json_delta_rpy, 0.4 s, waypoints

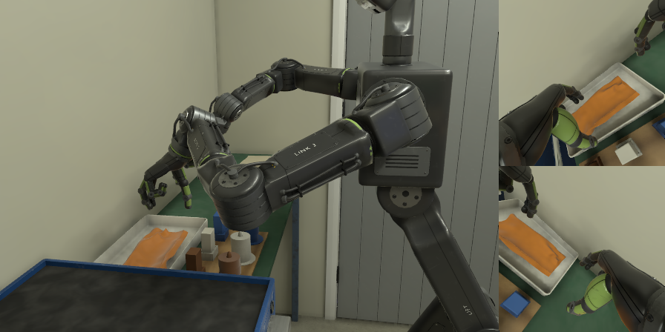R 536 -101 148, -2 2 -100, 99 15 -2, 80, tips 15 -1 124, 24 94 126, 6 94 126, -10 40 66, -21 39 59. L 539 99 150, -6 -2 -100, -100 8 6, 80, tips 15 1 124, 24 -94 125, 7 -94 125, -10 -40 66, -21 -39 59. Base. Camera 150 1059 532, 19 -94 -28, -98 -19 -2

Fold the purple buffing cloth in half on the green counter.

{"right": {"position": {"x": -95.1, "y": -124.4, "z": -14.5}, "rotation": {"roll": 1.8, "pitch": -0.8, "yaw": -6.3}, "thumb": {"thumb_x": 0.1, "thumb_y": 0.1, "thumb_z": 0.0}, "index": {"index_x": 0.0, "index_y": 0.2, "index_z": 0.0}, "middle": {"middle_x": 0.0, "middle_y": 0.2, "middle_z": 0.0}, "ring": {"ring_x": 0.0, "ring_y": -0.5, "ring_z": -0.2}, "little": {"little_x": -0.6, "little_y": 0.0, "little_z": 0.5}}, "left": {"position": {"x": -87.9, "y": -122.1, "z": -15.8}, "rotation": {"roll": -1.5, "pitch": -2.7, "yaw": -2.0}, "thumb": {"thumb_x": 0.1, "thumb_y": 0.0, "thumb_z": 0.0}, "index": {"index_x": -0.1, "index_y": -0.3, "index_z": -0.3}, "middle": {"middle_x": 0.0, "middle_y": -0.2, "middle_z": 0.0}, "ring": {"ring_x": -0.1, "ring_y": 0.8, "ring_z": -0.2}, "little": {"little_x": 0.1, "little_y": 0.5, "little_z": -0.4}}, "base": {"forward": 0.0, "left": 0.1, "turn_left": 0.0}}
